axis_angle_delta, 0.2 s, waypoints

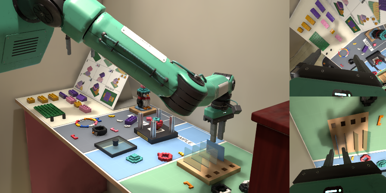R 590 -496 100, 0 0 -100, -95 32 0, 27. L 659 240 291, 0 0 -100, 29 -96 0, 110. Base. Camera -616 -992 709, 78 53 -34, 57 -82 2

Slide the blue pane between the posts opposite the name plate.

right position: 0.3 0.2 -1.1; rotation: 0.25 -0.62 0.74 0.3
base: 0.0 0.0 0.0
